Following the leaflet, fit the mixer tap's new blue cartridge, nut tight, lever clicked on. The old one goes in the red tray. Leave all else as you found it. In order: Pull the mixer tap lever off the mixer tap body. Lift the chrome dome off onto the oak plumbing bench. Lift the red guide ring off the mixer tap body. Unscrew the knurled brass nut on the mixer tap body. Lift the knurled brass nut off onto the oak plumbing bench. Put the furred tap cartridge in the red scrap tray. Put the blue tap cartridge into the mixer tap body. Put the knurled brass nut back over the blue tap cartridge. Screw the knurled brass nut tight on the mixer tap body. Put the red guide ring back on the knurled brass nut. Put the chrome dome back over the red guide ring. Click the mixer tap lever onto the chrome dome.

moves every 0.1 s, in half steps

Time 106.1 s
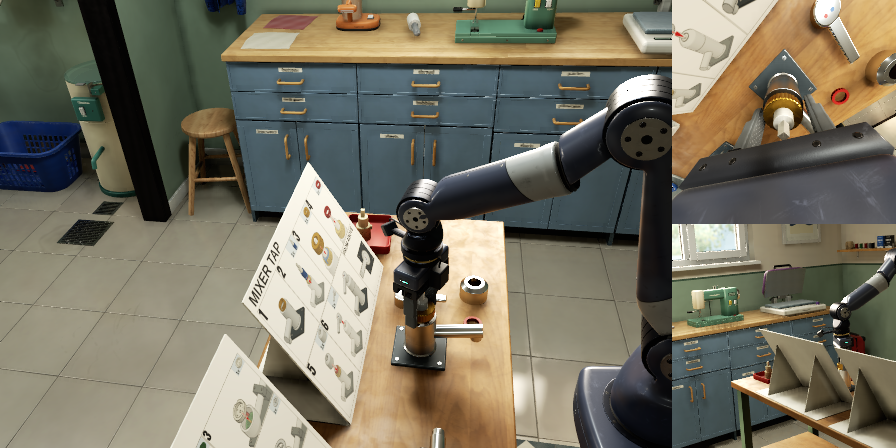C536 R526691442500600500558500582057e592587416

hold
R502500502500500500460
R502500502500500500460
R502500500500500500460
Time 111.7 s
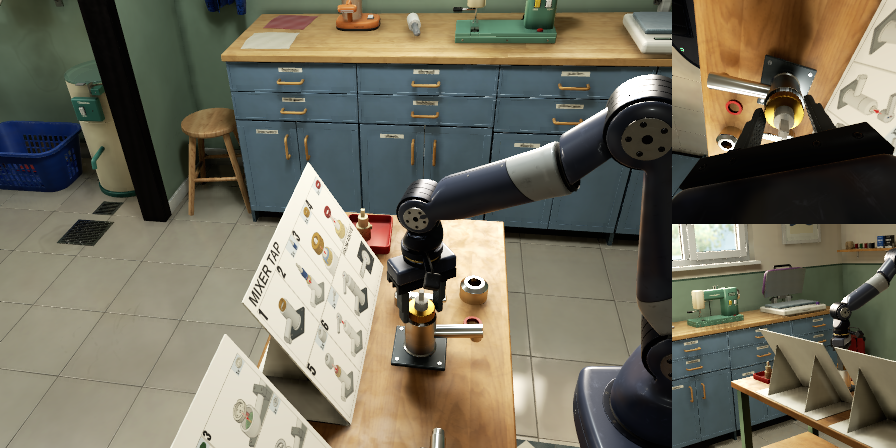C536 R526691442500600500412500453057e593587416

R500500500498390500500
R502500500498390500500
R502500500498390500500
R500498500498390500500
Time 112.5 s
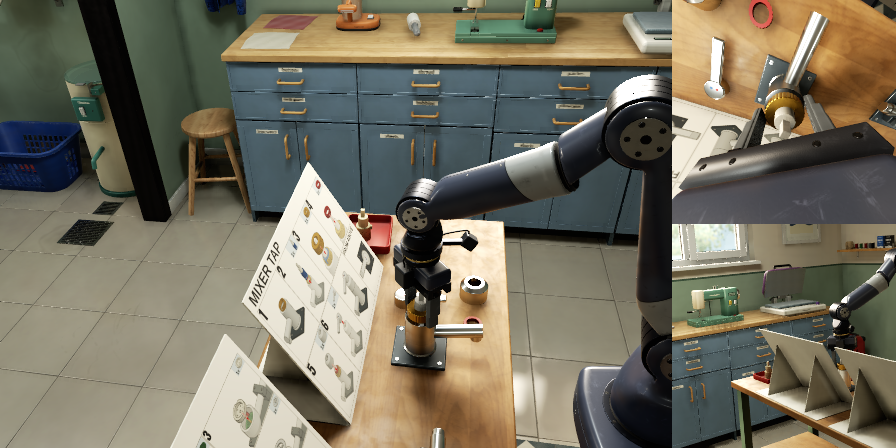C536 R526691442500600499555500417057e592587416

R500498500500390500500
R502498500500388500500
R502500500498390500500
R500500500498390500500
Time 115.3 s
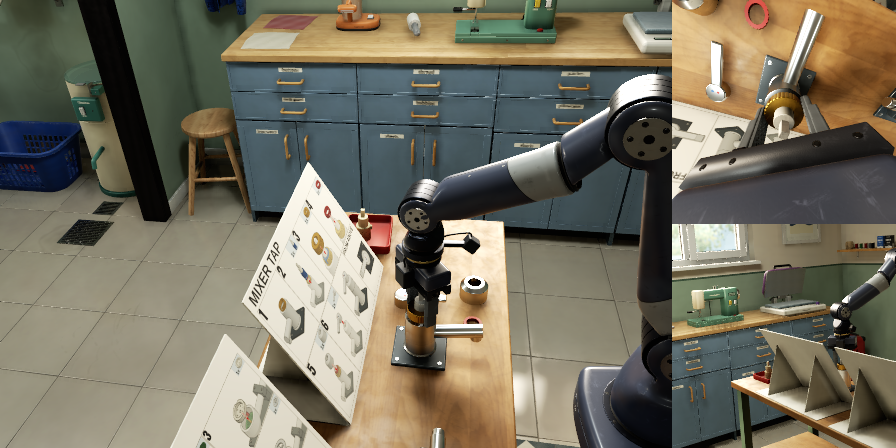C536 R526691442499600500532501405049e593587416

R500498502500610498500
R500498502502610498500
R500498502502612498500
R501498504502610500500
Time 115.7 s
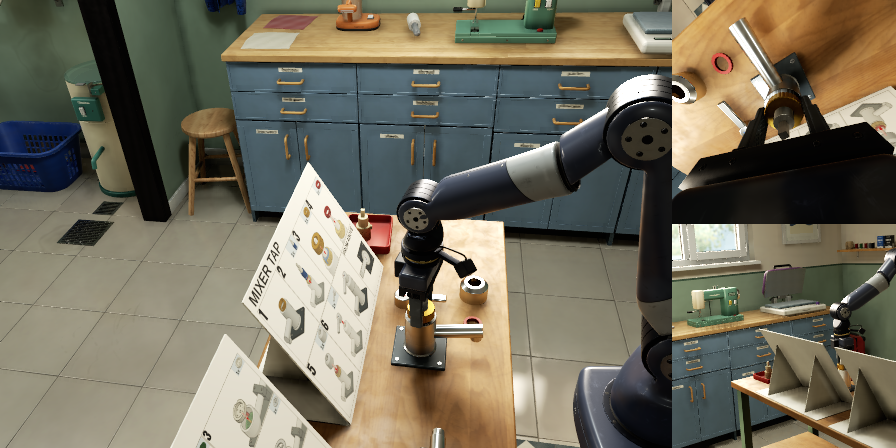C536 R526691442500600499451499413049e593587416

R501498504502610500500
R501498504503610497500
R501498504503612497500
R501498504503610495500
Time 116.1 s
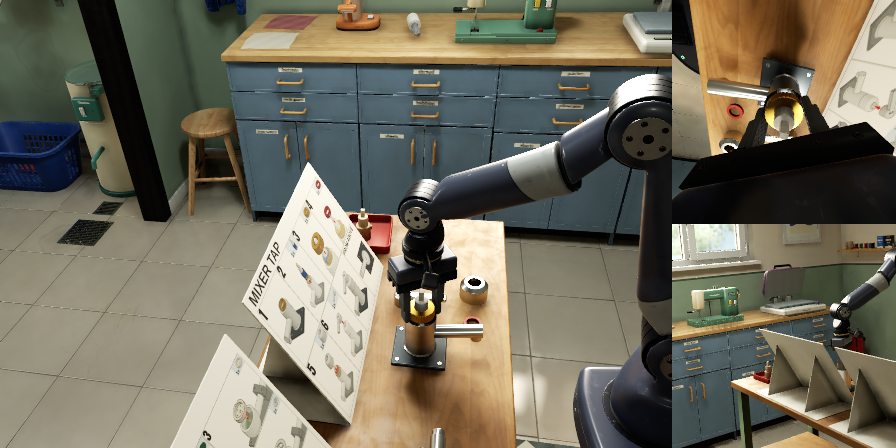C536 R526691442498600499402498478049e593587416

R501498504503610495500
R501498504503612495500
R503498503503610495500
R503498503501612496500
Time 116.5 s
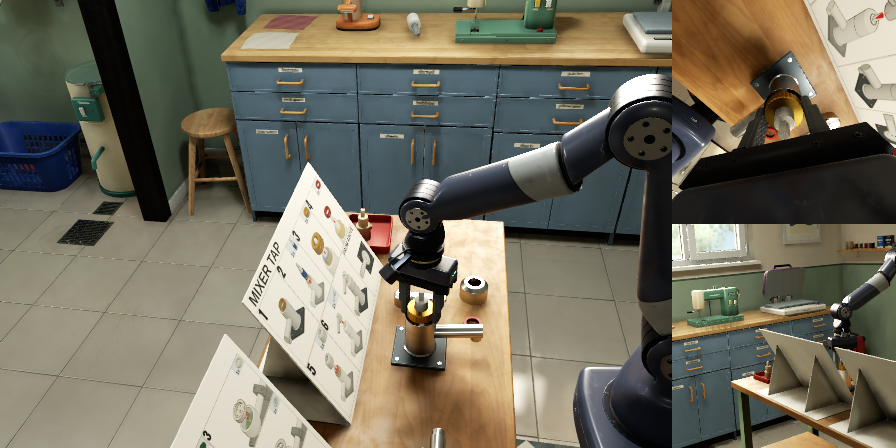C536 R526691442498600500418498557049e593587416

R503498503501610496500
R503498503501612496500
R503498503499610496500
R503498503499602496500
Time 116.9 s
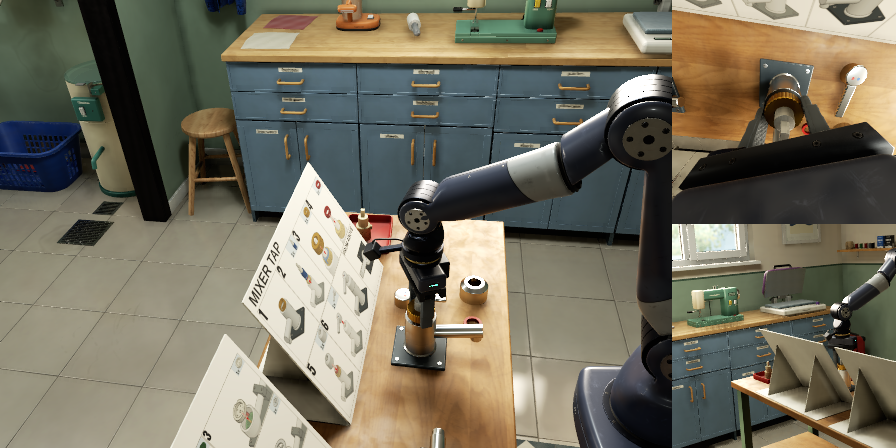C536 R526691442499600500487499599049e593587416

R503498503499566496500
hold
hold
hold
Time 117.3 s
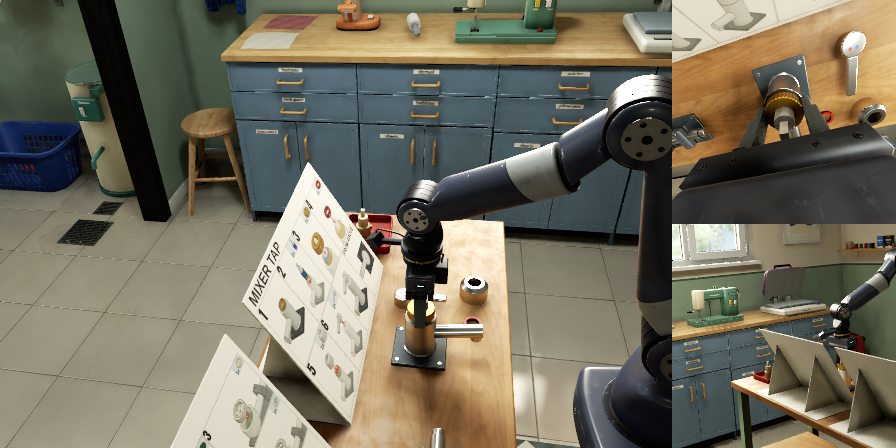C536 R526691442499600500516500599049e593587416

R503498503500500498510
R503498503500500498508
hold
hold
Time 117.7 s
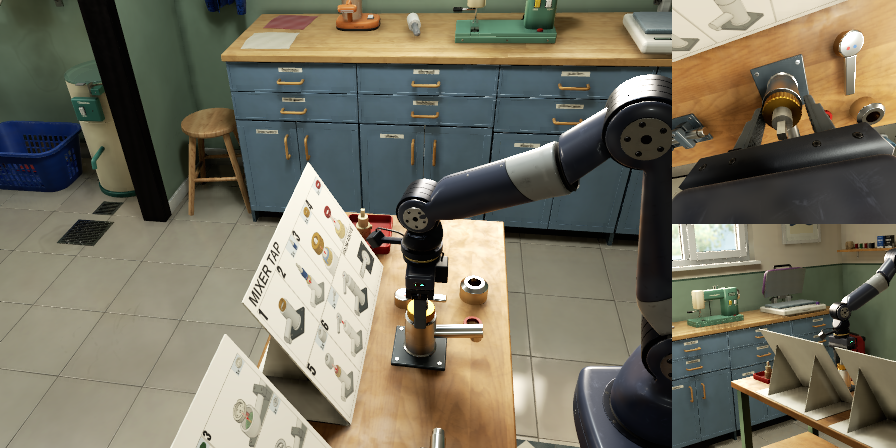C536 R526691442500600500516500599057e592587416

R500498498500474500500
R500498498498430500500
R502498500498400500500
R502500502498390502500
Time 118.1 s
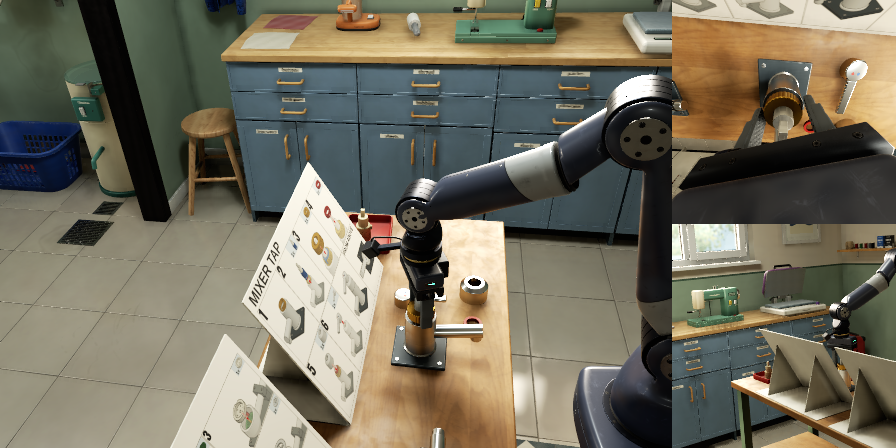C536 R526691442500600500482500598057e592587416

R500500500498390502500
R500500500498390500500
R502498500498390500500
R502498500498390500500
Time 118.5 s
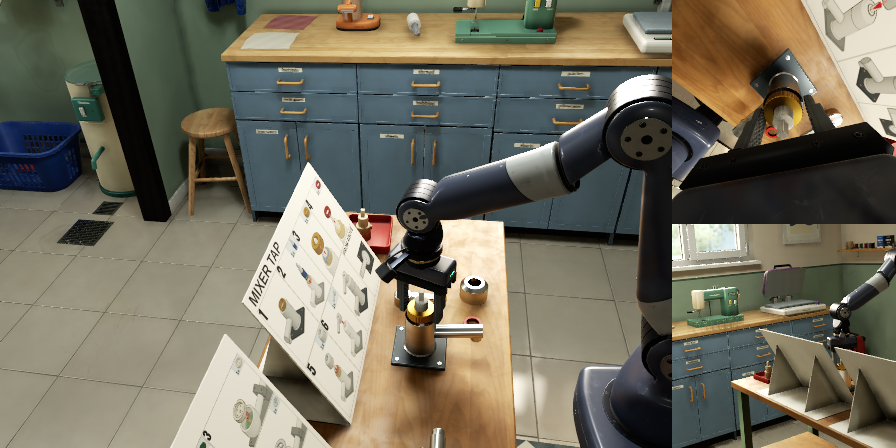C536 R526691442500600500410500545057e593587416

R500500500498388500500
R500500500498390500500
R502498502498388500500
R502498502498390500500
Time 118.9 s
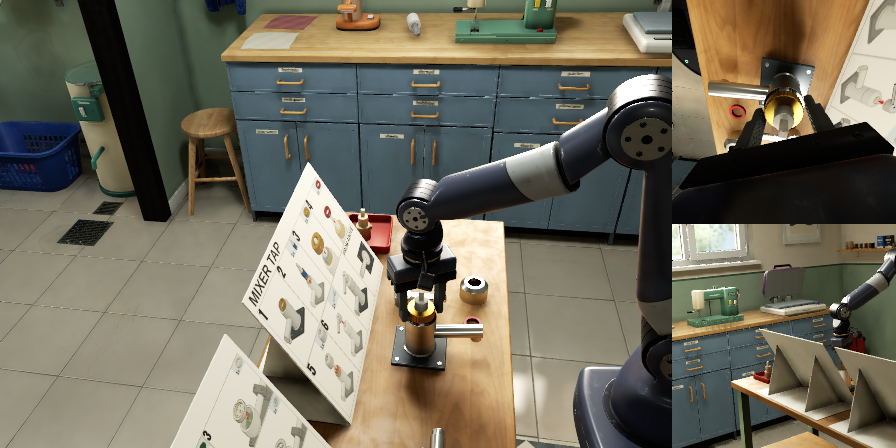C536 R526691442500600500404500473057e593587416

R500500500498388500500
R500500500498390500500
R500500500498388500500
R502500500498390500500
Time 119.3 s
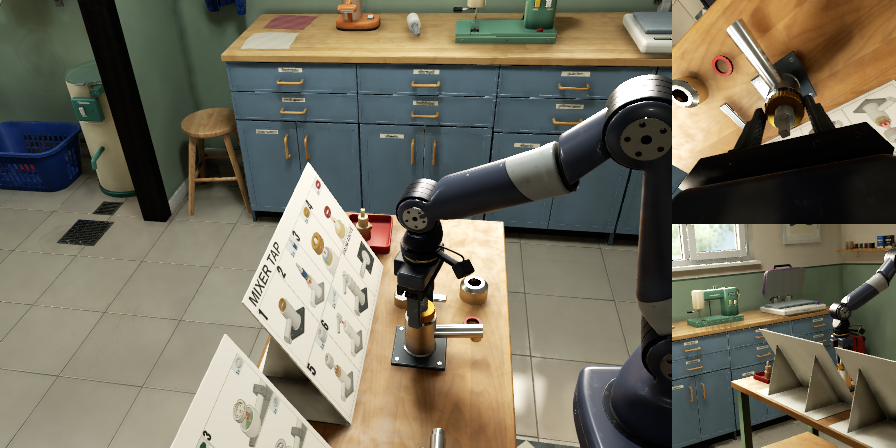C536 R526691442500600500466500406057e592587416

R502498500498390500500
R502498500498388502500
R500500502498390502500
R500500502498388500500
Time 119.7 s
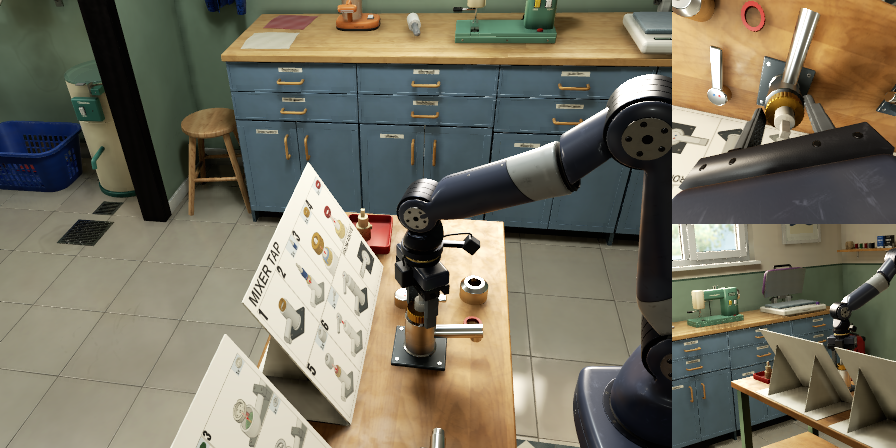C536 R526691442500600500546500411057e593587416

R500498500498390500500
R502498500498388500500
R502500500500390500500
R500500500498388502500
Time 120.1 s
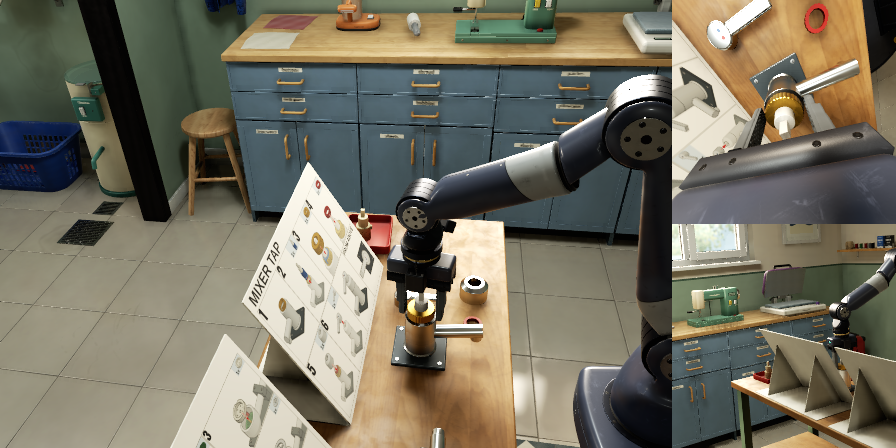C536 R526691442500600500596500473057e592587416

R500500500498388502500
R502498502498388500500
R502498500498388500500
R500500500498390500500
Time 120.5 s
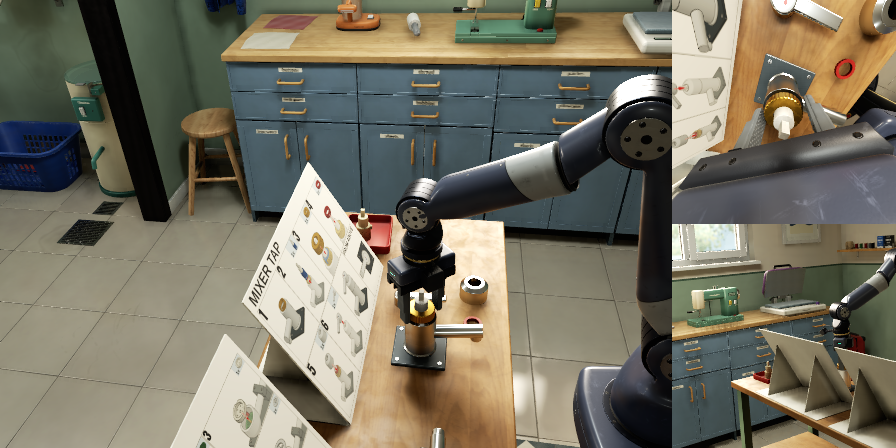C536 R526691442500600500589500545057e592587416

R500500500498414500500
R500500500500456500500
hold
hold
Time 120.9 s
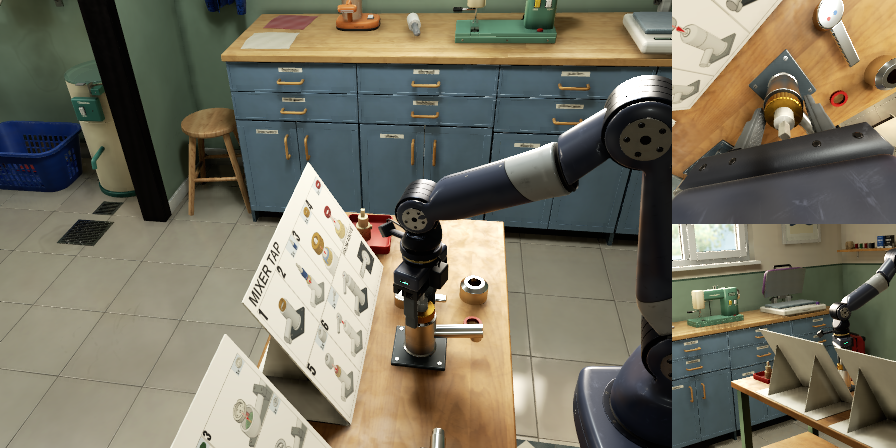C536 R526691442500600500556500583057e592587416

R502498502500502502460
R502498502500502502460
R502498500500500500460
R502498502500500498490
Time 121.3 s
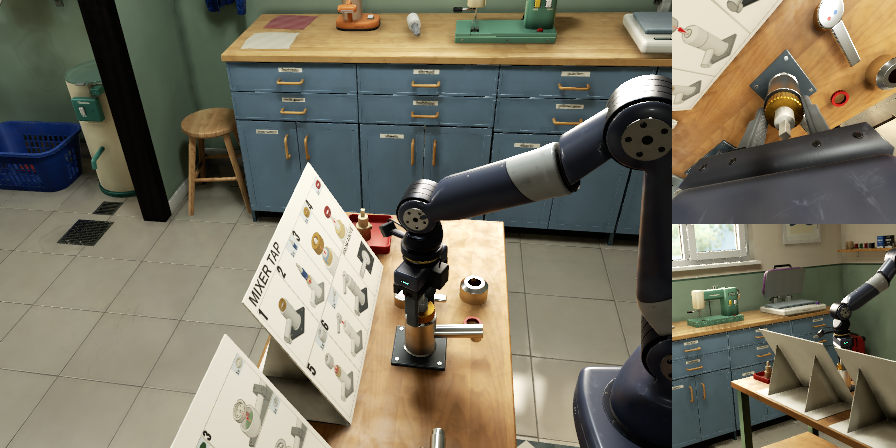C536 R526691442500600500557500582049e593587416

R502498502500524498490
R502498502500566500490
R502498502502596500500
R502498502502608500500
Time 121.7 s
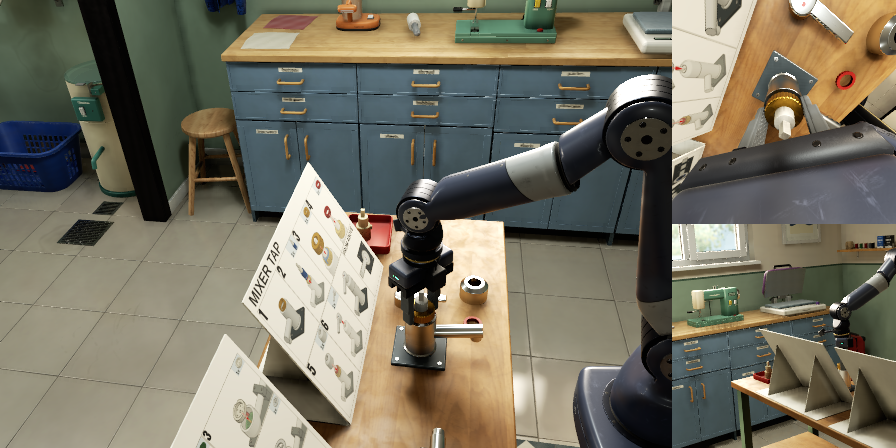C536 R526691442499600500585501552048e593587416

R502498502502606498500
R502498502502604498500
R502498502503606497500
R502498502503608495500
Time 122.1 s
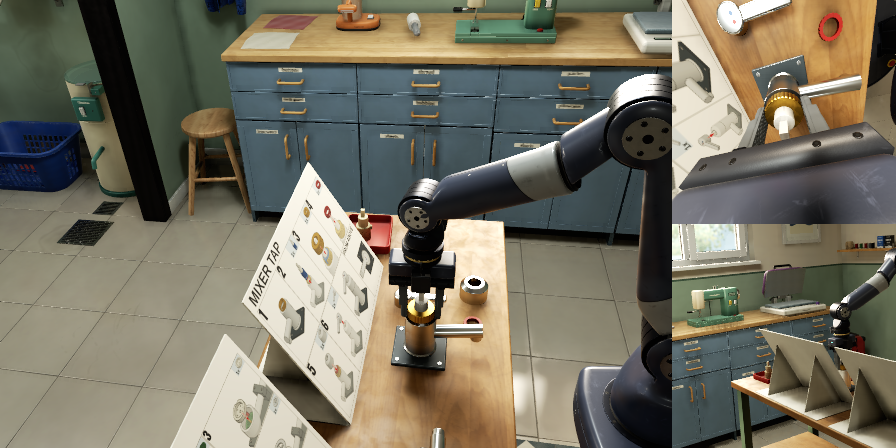C536 R526691442499600499599501484048e593587416

R502498502501606496500
R500498502502606498500
R500498502501606496500
R500498502501606496500
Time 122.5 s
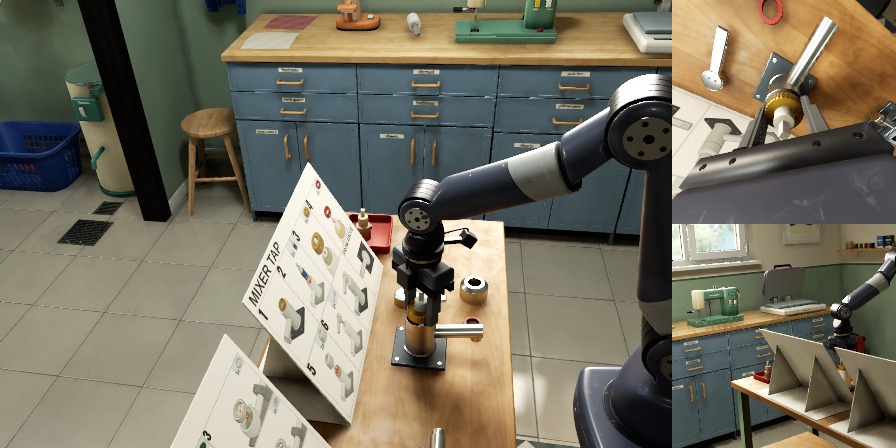C536 R526691442499600500557501418048e593587416

R500498502502604498500
R500498502502608498500
R500498502502608498500
R500498502502608498500
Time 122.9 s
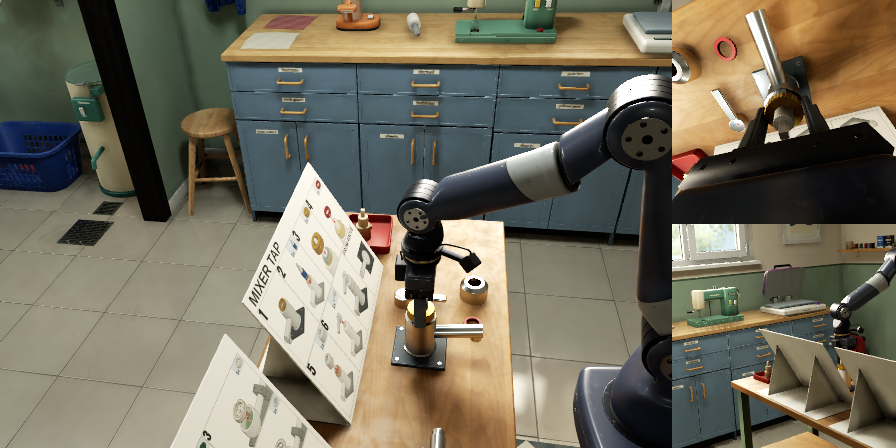C536 R526691442500600499471499404048e593587416

R501498504502606498500
R501498504503606497500
R501498504503606497500
R501498504503608497500
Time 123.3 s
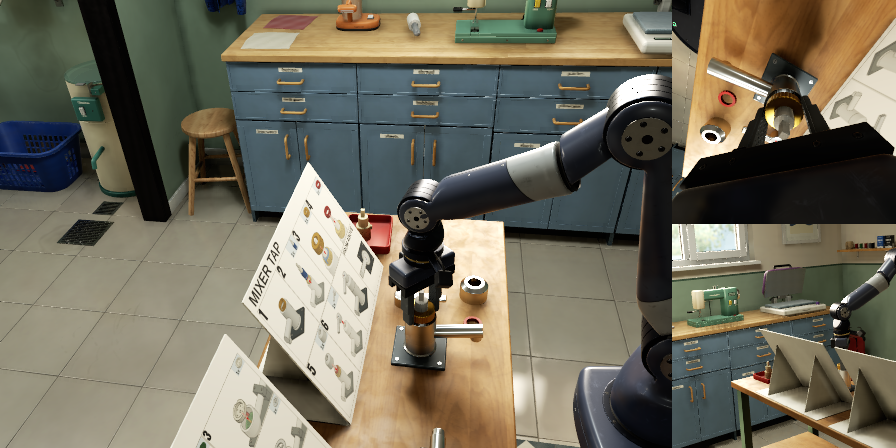C536 R526691442499600499417498444048e593587416

R501498504503608497500
R501498504503604495500
R501498504503608495500
R503496503503606495500
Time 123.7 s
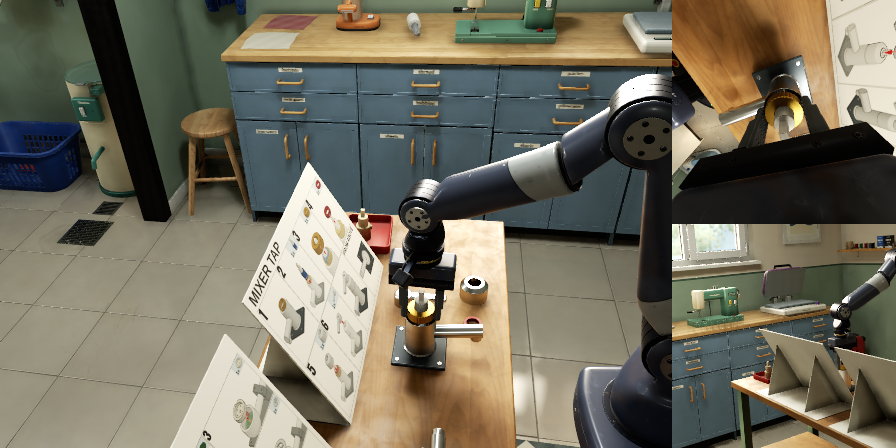C536 R526691442498600499402498521048e593587416

R503496503503594495500
R503496503501572496500
R503496503499560496500
R503496503499554496500
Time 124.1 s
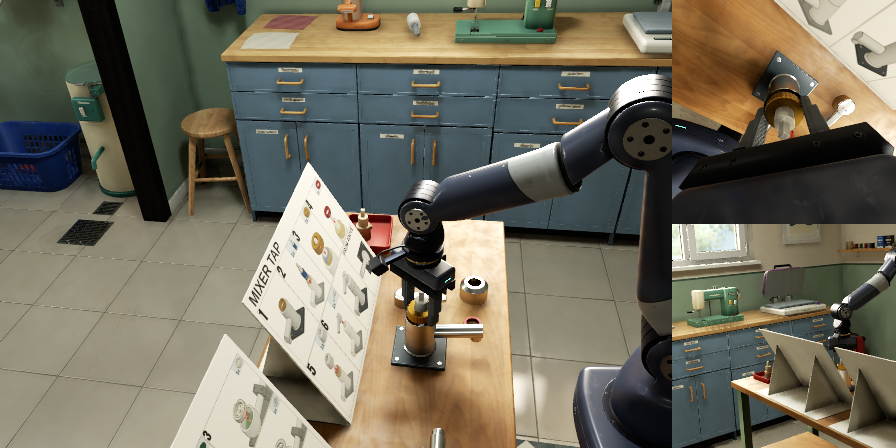C536 R526691442498600500438499579048e593587416

R503496503499554496500
R503496503499554496500
R503496503500554498500
R503496503500558498500
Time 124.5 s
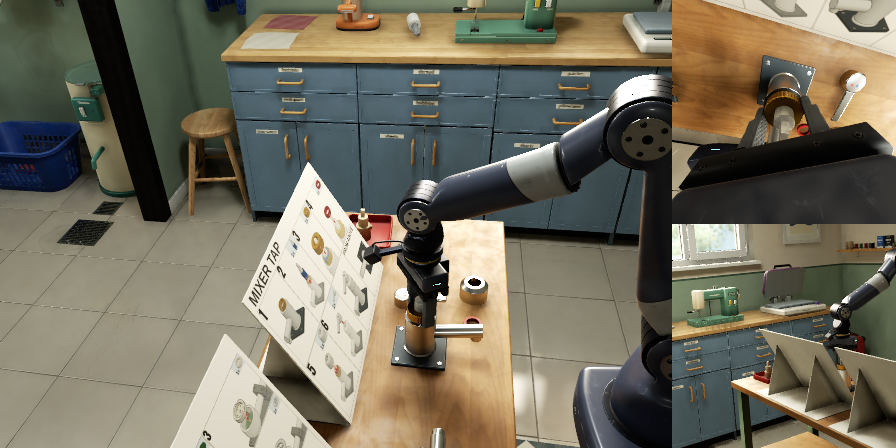C536 R526691442499600500471500596049e593587416

R500496502500548498500
hold
R498498502500510500500
hold
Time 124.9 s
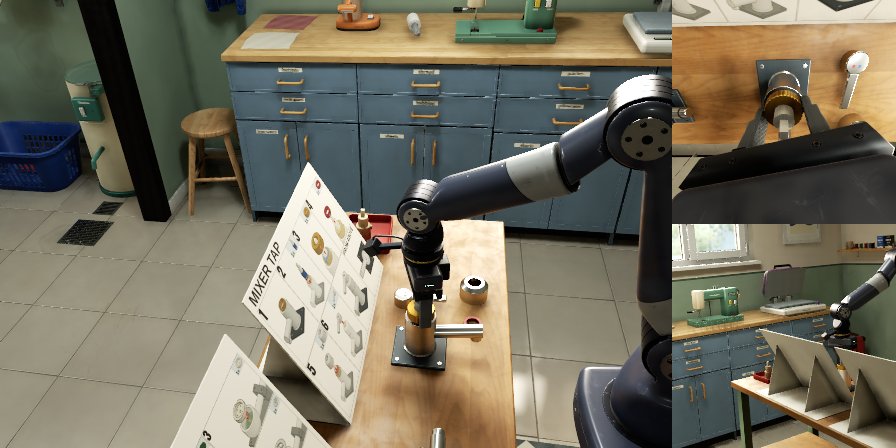C536 R527691442500600500491500600050e593587416

hold
R498498502500502500512
hold
hold
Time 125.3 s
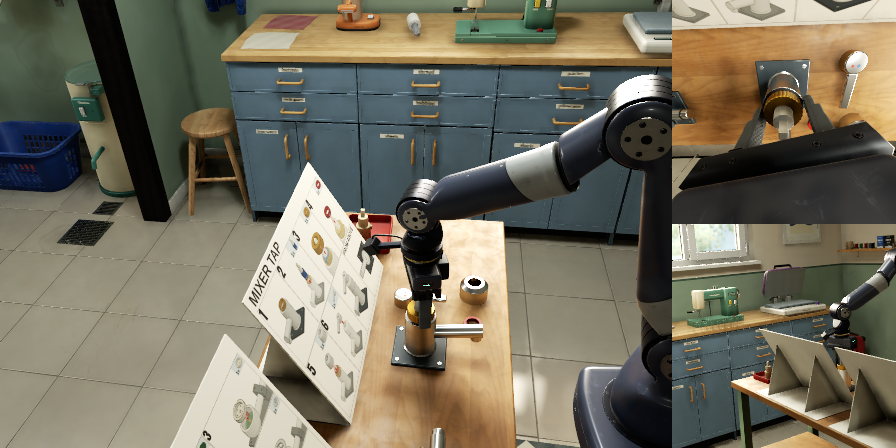C536 R526691442500600500492500600060e592587416

hold
hold
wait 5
R502480500
R502458500
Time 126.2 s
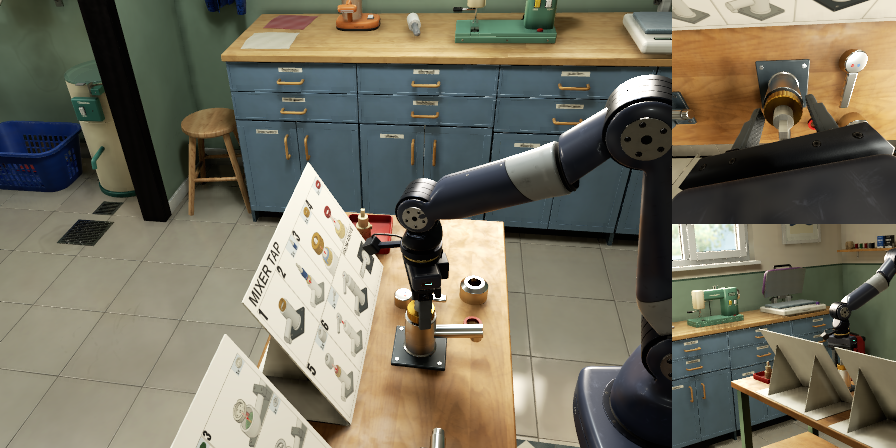C536 R526690442500600500493500600061e593587416

R502432500
R502416502500500502496
R511426506500502510500
R522450510500502520500
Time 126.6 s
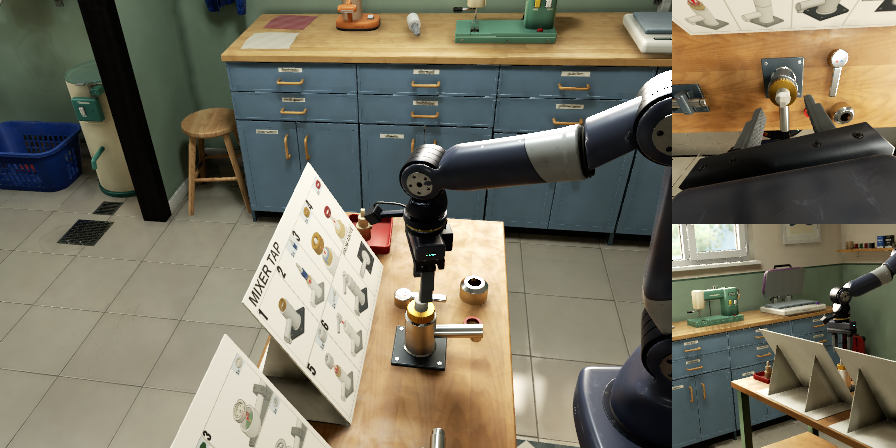C536 R527676442498600500493500600057e602584413

R534476515500504529500
R541492518499506535500
R541504520500506537500
R539510520500504537500
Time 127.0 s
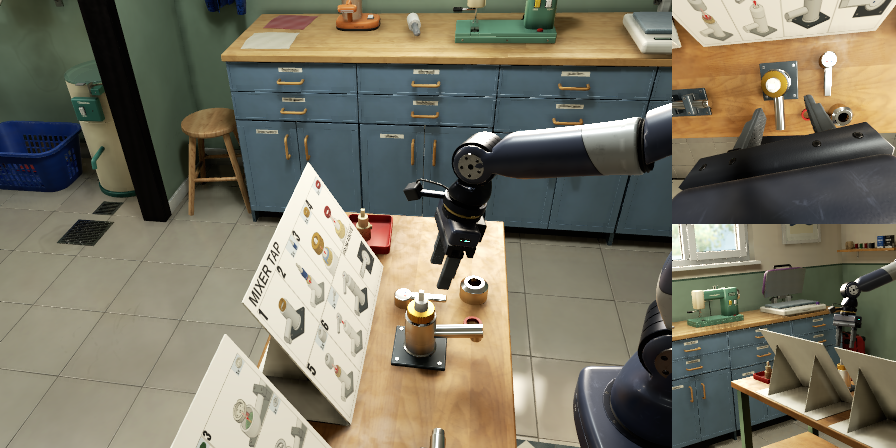C536 R535671446472596500497499600057e618581407

R539518518500504537500
R538524516500504537500
R536532517500504537500
R532538516501504533500
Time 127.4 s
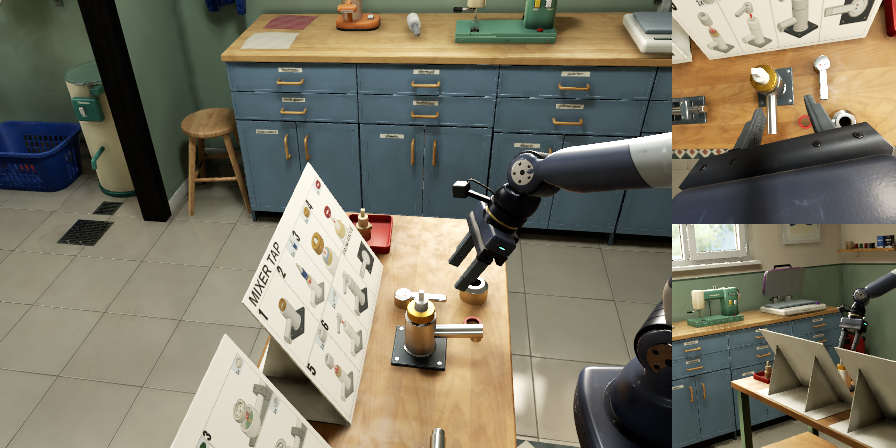C536 R543675450450587501500499600057e625581401

R528542515502504528500
R523544513502504526500
R519544512501504524500
R519544512501504524500
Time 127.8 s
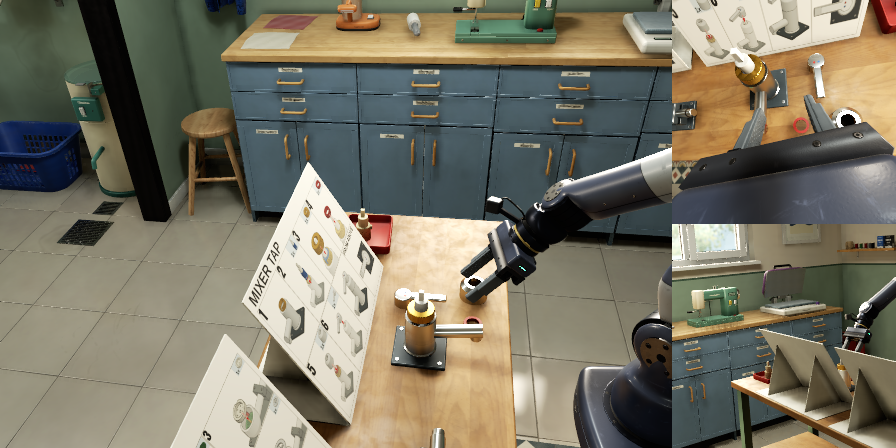C536 R549685453433574503504500600057e621581405

R519546512501504522500
R517554513502502520500
R510566508503502512500
R505574505501502506500
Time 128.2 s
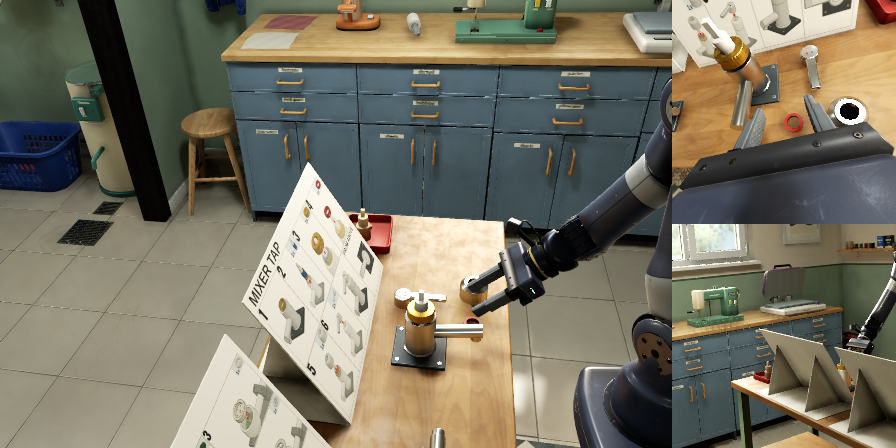C536 R553699456423563505506500600057e613584424

R502562502
R500538502
R500518500
hold
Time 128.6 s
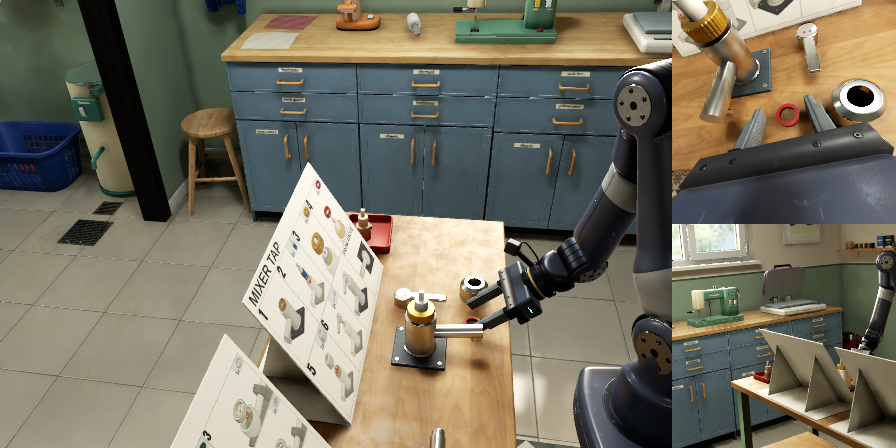C536 R554709456422563505506500600057e607589438

hold
hold
hold
R500506500
R498514500
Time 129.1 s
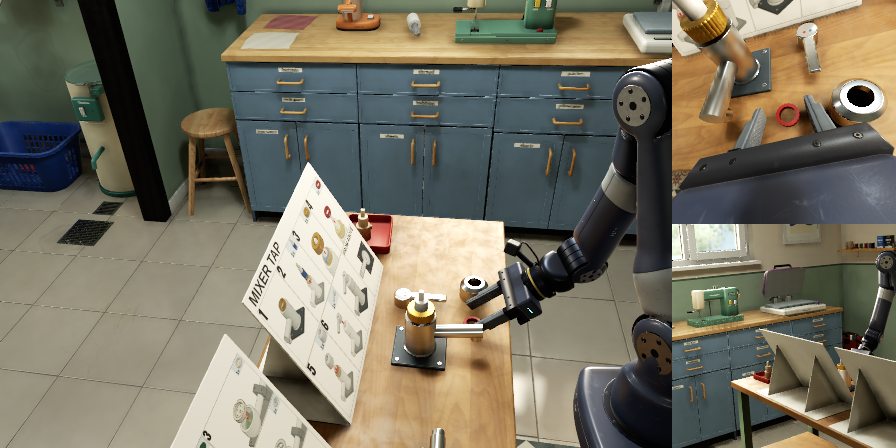C536 R554709456422563505506500600057e606590439

R498516500
R500514500
R500508500
hold
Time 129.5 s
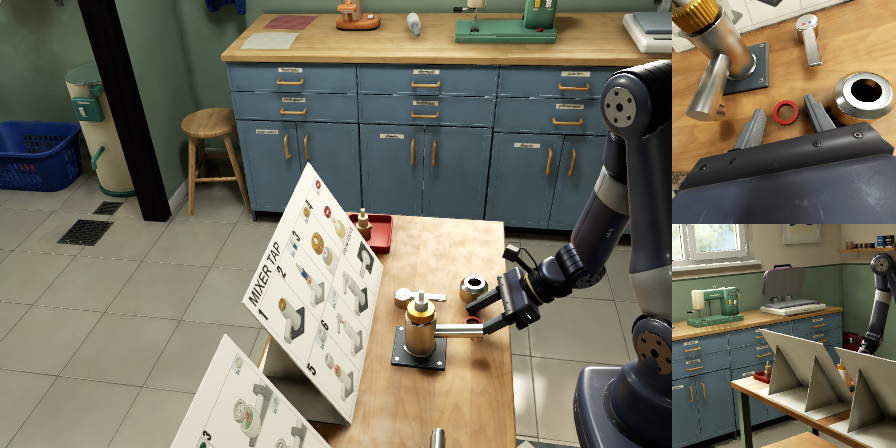C536 R553712456422563504506500600057e605592443

R500500500
R500500500500500500460
R500500500500500500460
R500500500500500500460
R502500500500500500460
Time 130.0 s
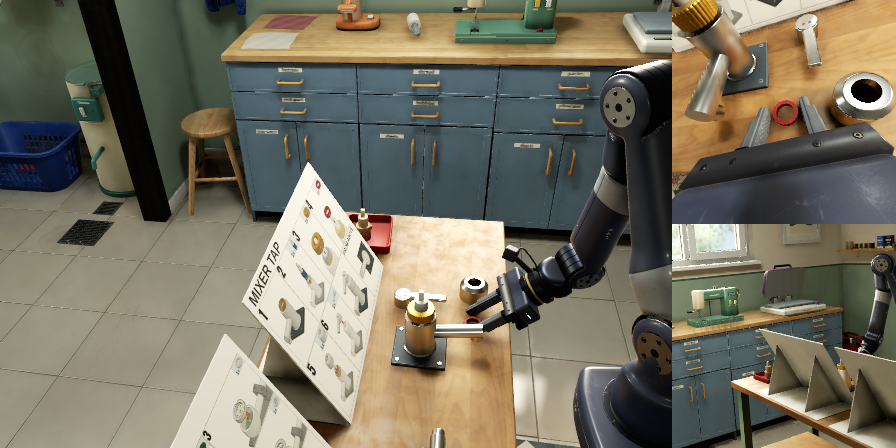C536 R553712456422563504506500600044e604592443

R502498500500500500460
hold
hold
hold
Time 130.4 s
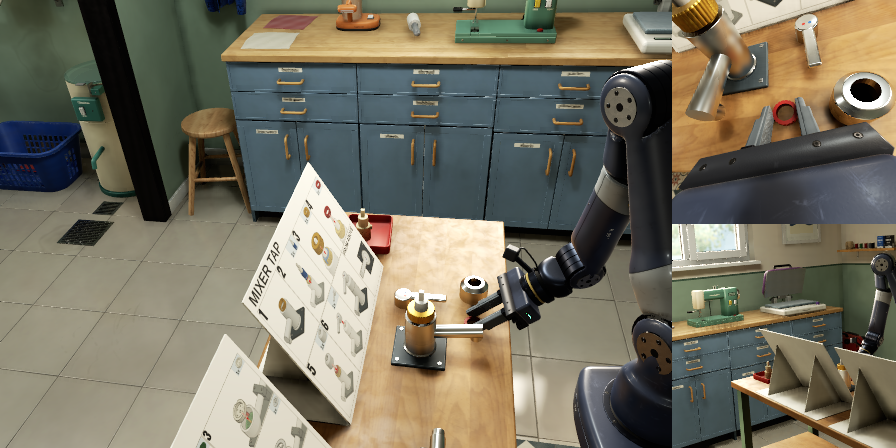C536 R554712456422563504506500600034e605592443

R500482500
R500458498
R499428496
R497404497
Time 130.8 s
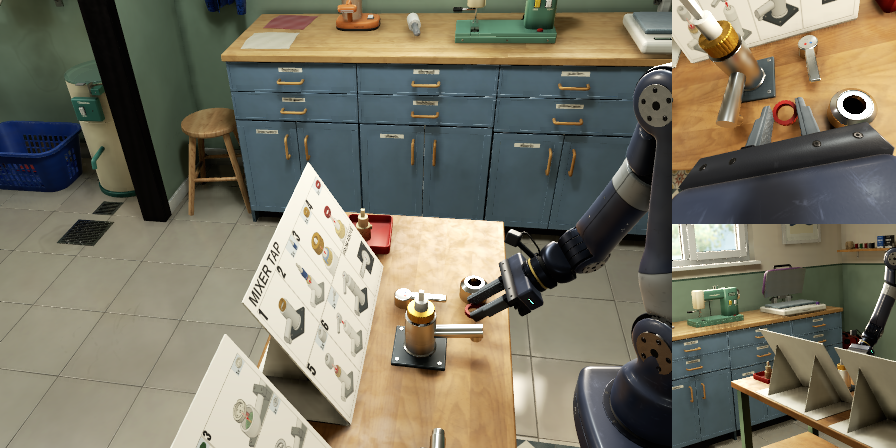C536 R553701456422563505506500600034e610586430

R488396492
R477396487500502500500
R461402480498504498500
R448410476498506498500
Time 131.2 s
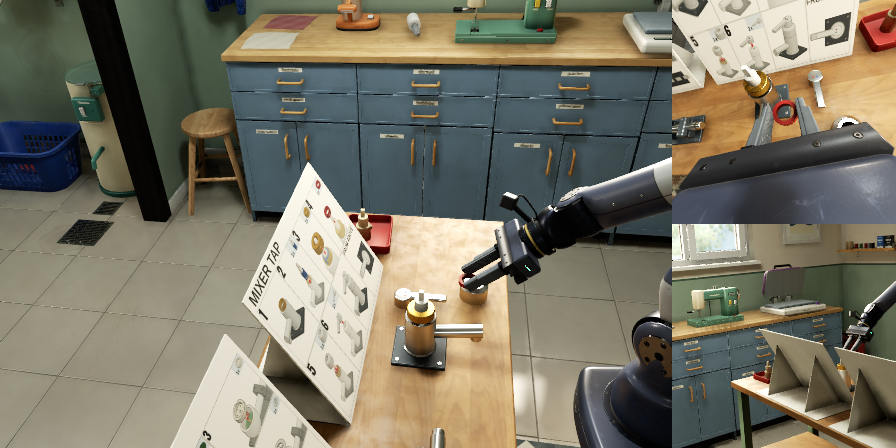C536 R548681453423563507508500600034e623581402

R432428470500508500500
R423450463500508500500
R423474463498508500500
R430498468498508500500
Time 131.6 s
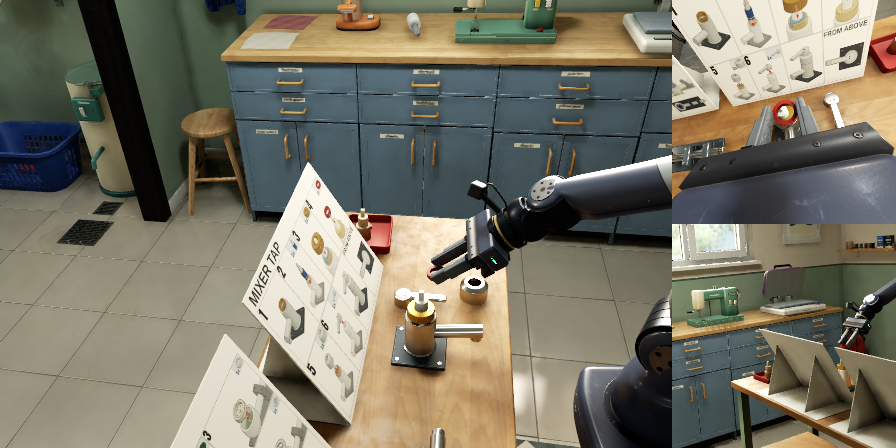C536 R533669446423563511514499599034e631582397

R455528479
R477546489498502502500
R493546497
R498536500
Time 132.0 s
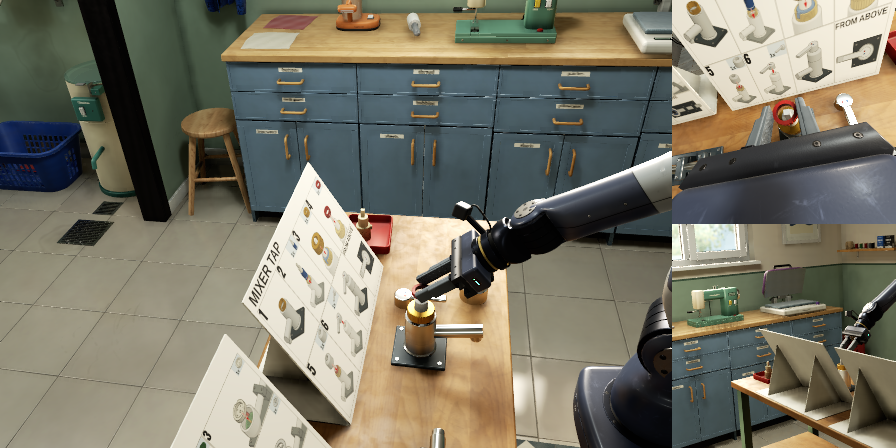C536 R526676442423563513516500599034e623581403

R500520502
hold
hold
hold
hold
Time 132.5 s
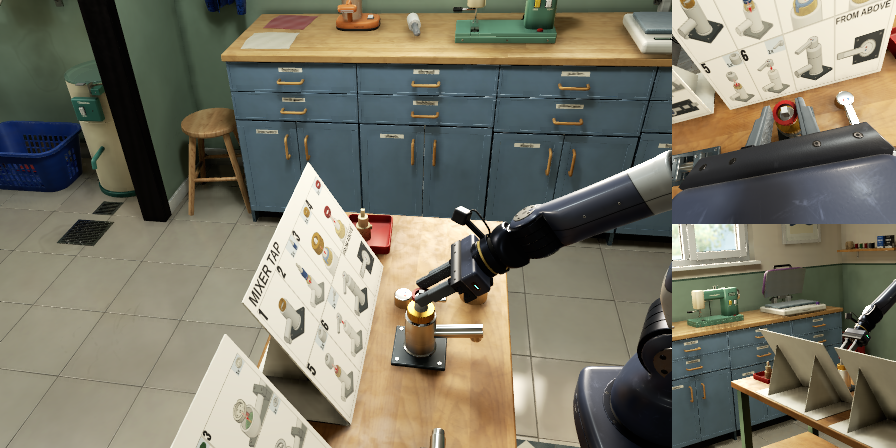C536 R526679443423563513516500599034e621581405

R500508500
R500516500
R498520500
R498522500
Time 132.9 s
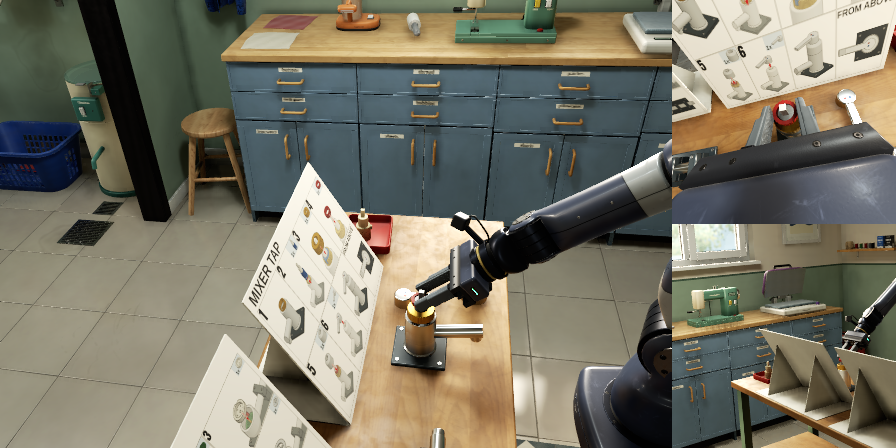C536 R526682442423563513516500599034e618581406

R500522500
R500520502
R500512502502502500500
hold
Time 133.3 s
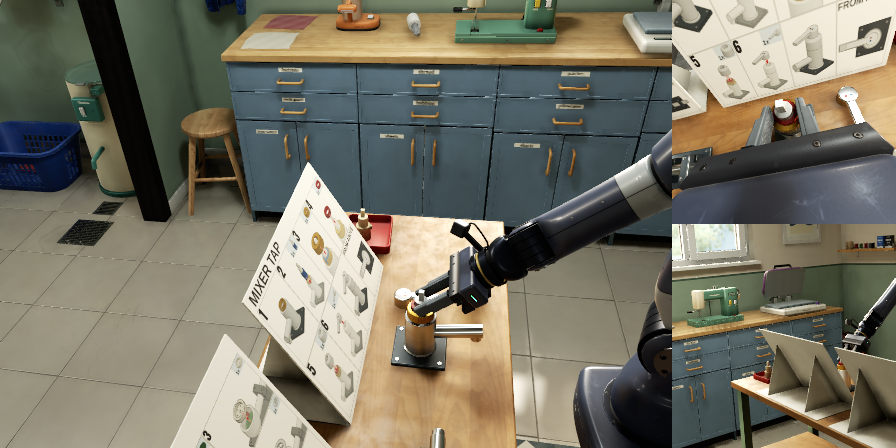C536 R526685443423563513517500599034e615582408

R500502500500500500500
hold
hold
R500502500500500498513
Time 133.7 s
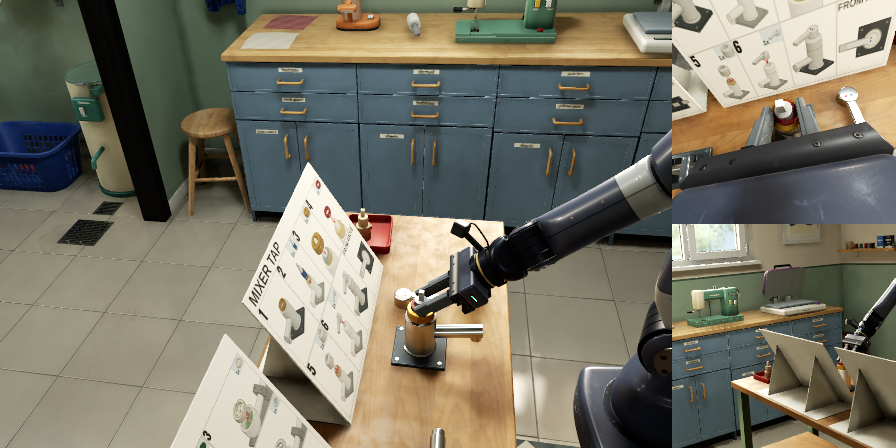C536 R526685443423563513517500599034e615582408

hold
R500502500500500500500
hold
hold
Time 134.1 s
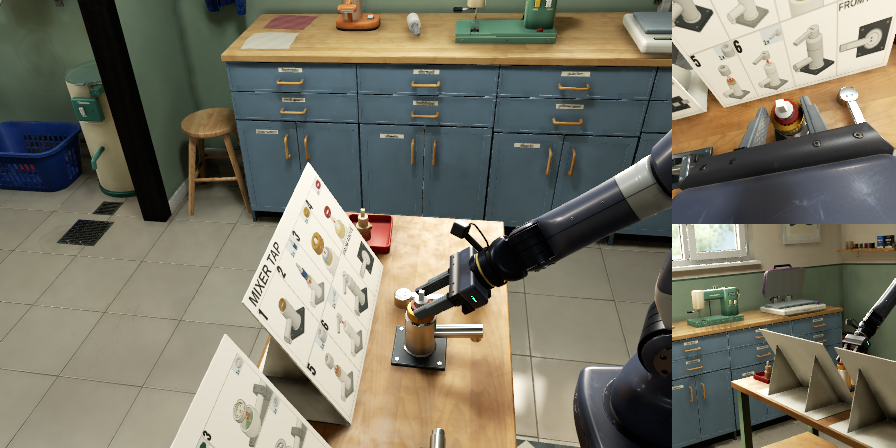C536 R526685442423563513516500599047e615582408

hold
R502486502
R502470502
R502454500500500498500
